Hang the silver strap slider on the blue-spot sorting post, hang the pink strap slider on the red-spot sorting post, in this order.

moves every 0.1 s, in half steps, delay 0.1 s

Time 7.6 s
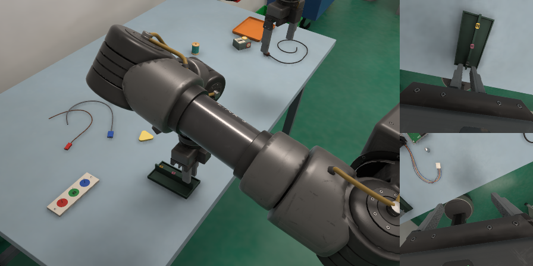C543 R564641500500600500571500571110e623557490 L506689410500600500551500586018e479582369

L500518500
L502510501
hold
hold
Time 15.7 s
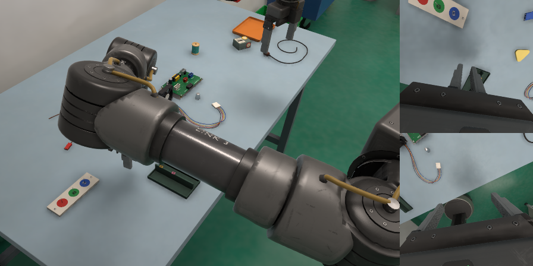C543 R564641500500600500571500571110e623557490 L474680413500600500539500592019e471588356

L595508513501510498500
L586512512500510500500
L570516509500510500500
L554522508498512499500
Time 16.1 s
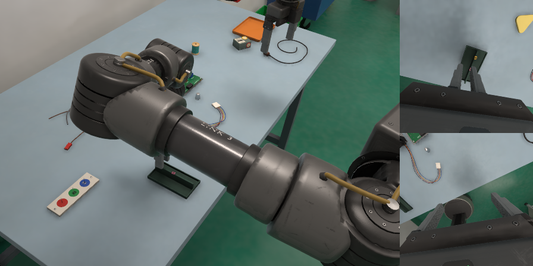C543 R564641500500600500571500571110e623557490 L490681415499600500544500590019e473588361

L534522504499510497500
L519520503501508498500
L507516499500506500500
L503510499
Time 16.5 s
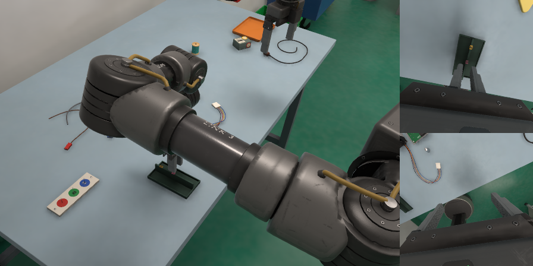C543 R564641500500600500571500571110e623557490 L496686416500600500550500587019e475591365

L500504500
hold
hold
L500500500
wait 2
L500510500
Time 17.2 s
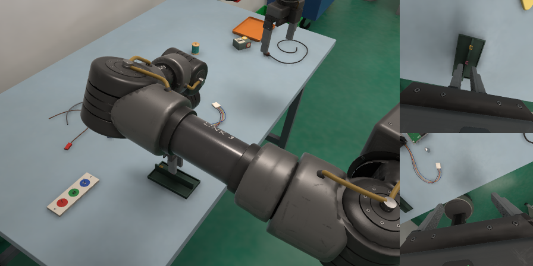C543 R564641500500600500571500571110e623557490 L497687416500600500551500586019e476592365

L500522500
L501528498
L501524498
L500518500
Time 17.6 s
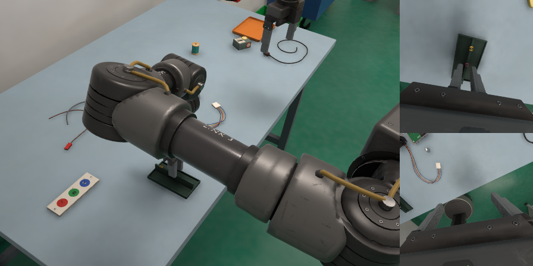C543 R564641500500600500571500571110e623557490 L497691416500600500551500586019e476595366

L500510500
hold
hold
L500500500500502500497
hold
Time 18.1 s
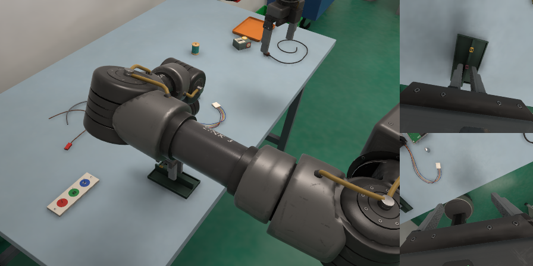C543 R564641500500600500571500571110e623557490 L497693416500600500551500586019e476596366

L500500500500500500497
hold
L501500498500500500497
hold
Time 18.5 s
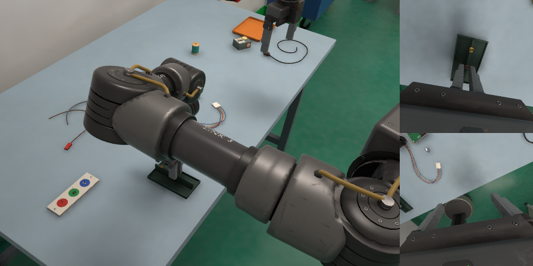C543 R564641500500600500571500571110e623557490 L497693416500600500551500586013e476596366

L500500500500500500497
hold
hold
hold
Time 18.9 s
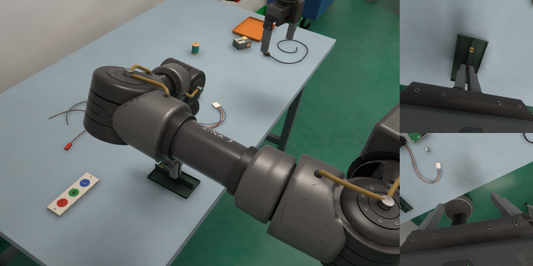C543 R564641500500600500571500571110e623557490 L497693416500600500551500586007e476596366

L500492500
L498484499
L488474494500496500500
L472470488500492500500
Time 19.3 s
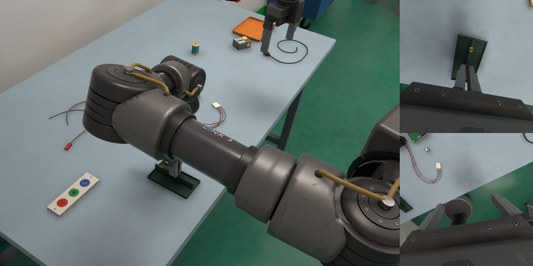C543 R564641500500600500571500571110e623557490 L496691416500600500551500586007e476595366

L449468481500492500500
L430474475500492500500e478472455
L413480469500490500500
L406486465500490500500
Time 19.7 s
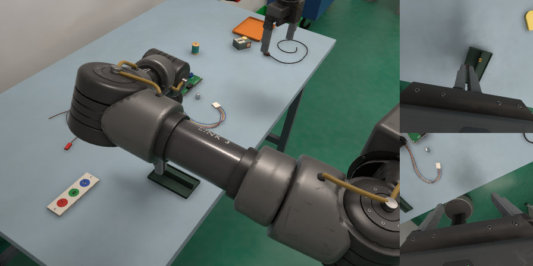C543 R564641500500600500571500571110e623557490 L485685412500600500546500589007e472591359

L400490462500492500500
L398494461500492500500
L399498464502492501500
L400502462500490500500
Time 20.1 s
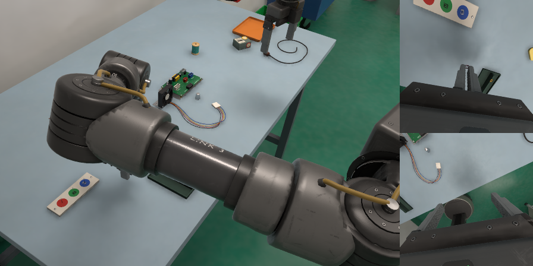C543 R564641500500600500571500571110e623557490 L465683404501600500540500592007e468589350

L400506462499490502500
L404508464499492502500
L407512466500492500500
L417514469500490500500
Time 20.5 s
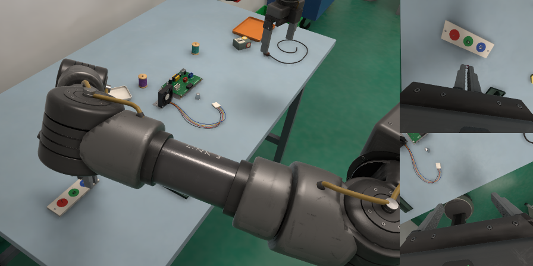C543 R564641500500600500571500571110e623557490 L445685397500600500535500594007e467591345

L434518475501490503500
L451520482501492503500
L470520489499494502500
L483520494500494500500
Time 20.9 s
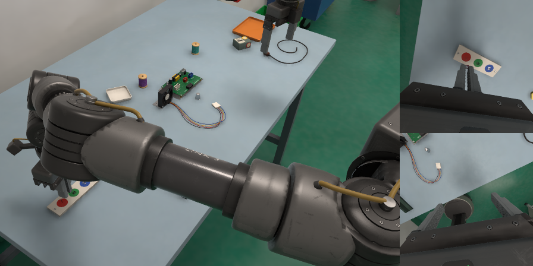C543 R564641500500600500571500571110e623557490 L432689392500600500528500596007e467596347

L494514499
L497508501
L500504500499498502500
hold
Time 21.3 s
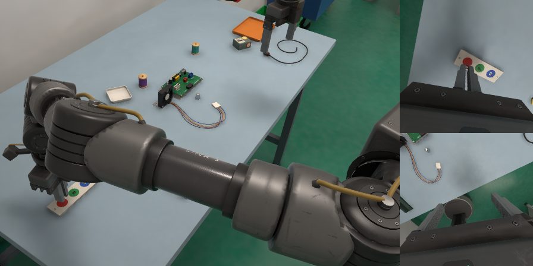C543 R564641500500600500571500571110e623557490 L431691392500600500526500596007e467598347

L502500501
hold
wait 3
L500502500
hold
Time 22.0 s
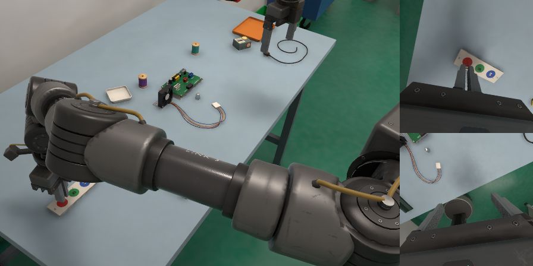C543 R564641500500600500571500571110e623557490 L431691392500600500526500597007e467598348

L500504500
L500504500
L500506500
L500506500
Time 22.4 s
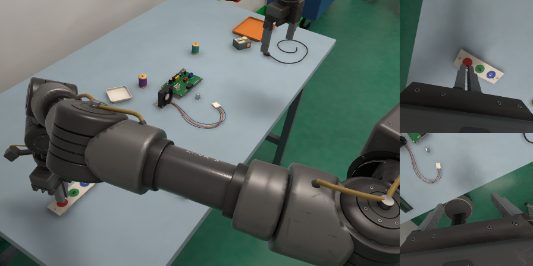C543 R564641500500600500571500571110e623557490 L431692392500600500526500597007e467598348

L500506500
L500506500
L500510500
L500514500
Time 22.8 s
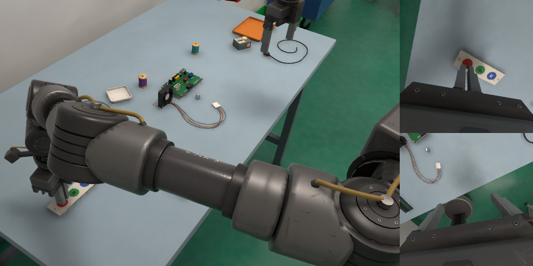C543 R564641500500600500571500571110e623557490 L431693392500600500526500597007e467599348

L500514500
L500514500
L500510500
L500506500
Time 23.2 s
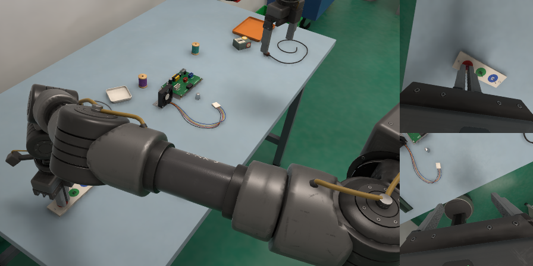C543 R564641500500600500571500571110e623557490 L431696392500600500526500597007e467601349

L500502500
hold
hold
hold
L500500500500500500507
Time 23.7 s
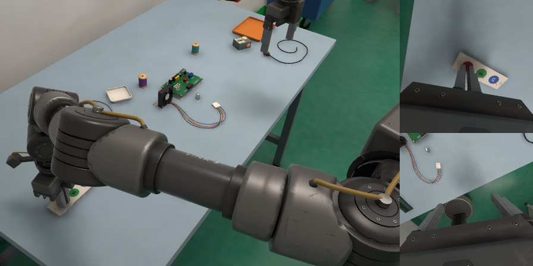C543 R564641500500600500571500571110e623557490 L431697392500600500526500597007e468602349

hold
hold
hold
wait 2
L502488501500500500517
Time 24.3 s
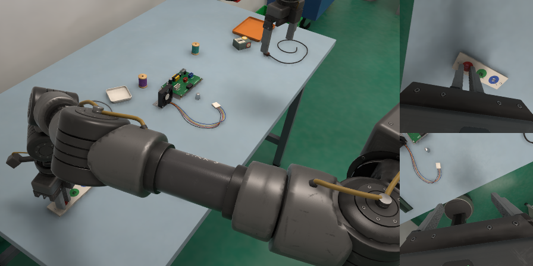C543 R564641500500600500571500571110e623557490 L431697392500600500526500597014e468602349

L502474501
L500456500
L504444497e496458487
L514432498e494444477
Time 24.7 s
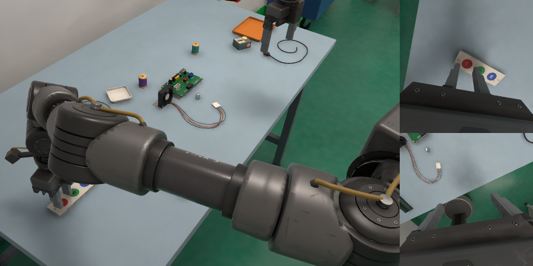C543 R564641500500600500571500571110e623557490 L431693392500600500526500597031e467599348

L529428497
L540434496
L545448496
L542464497
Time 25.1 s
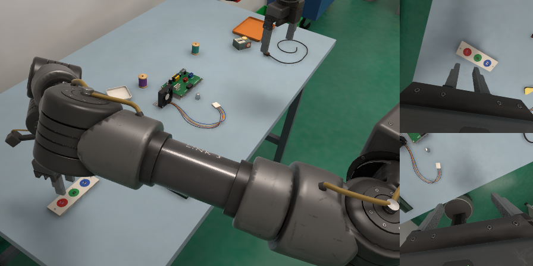C543 R564641500500600500571500571110e623557490 L436679391500600500526500597031e466588342

L539476498
L533482497
L527488496
L516492499
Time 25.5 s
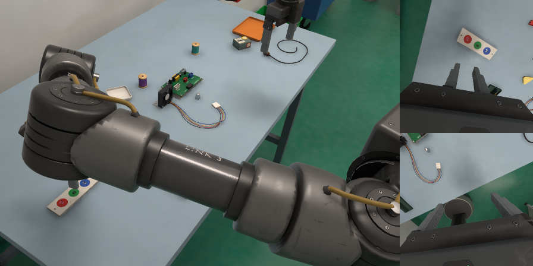C543 R564641500500600500571500571110e623557490 L444673391500600500526500597031e465583337

hold
hold
hold
hold
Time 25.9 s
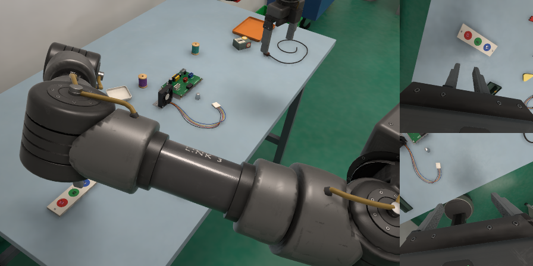C543 R564641500500600500571500571110e623557490 L446672391500600500526500597031e465583336

hold
hold
hold
hold
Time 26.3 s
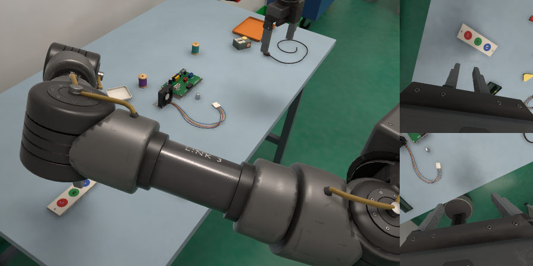C543 R564641500500600500571500571110e623557490 L446672391500600500526500597031e465583337

hold
hold
hold
hold
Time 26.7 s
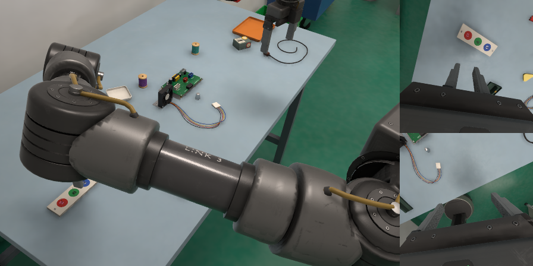C543 R564641500500600500571500571110e623557490 L446672391500600500526500597031e465583337

done
